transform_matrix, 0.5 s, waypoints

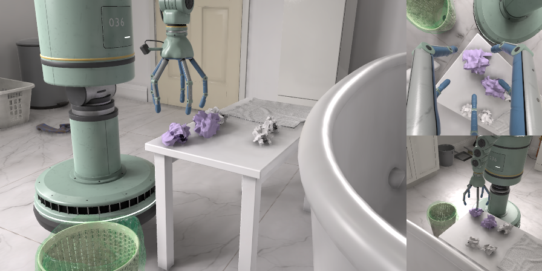R 343 7 568, 0 -1 -100, 22 97 -1, 129, tips 0 -71 191, 67 -22 191, 42 58 191, -41 57 191, -67 -22 191. Camera 985 -906 856, -49 81 -32, 85 52 1
matrix: -0.974 0.224 0.001 0.343 0.224 0.974 -0.007 0.007 -0.002 -0.007 -1.000 0.568; gripper: 0.129; thumb: 0.000 -0.071 0.191; index: 0.067 -0.022 0.191; middle: 0.042 0.058 0.191; ring: -0.041 0.057 0.191; little: -0.067 -0.022 0.191

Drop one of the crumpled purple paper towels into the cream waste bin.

matrix: -0.974 0.225 -0.017 0.338 0.226 0.974 -0.002 0.002 0.016 -0.006 -1.000 0.527; gripper: 0.119; thumb: 0.000 -0.066 0.191; index: 0.065 -0.021 0.191; middle: 0.040 0.055 0.191; ring: -0.039 0.055 0.191; little: -0.064 -0.021 0.191
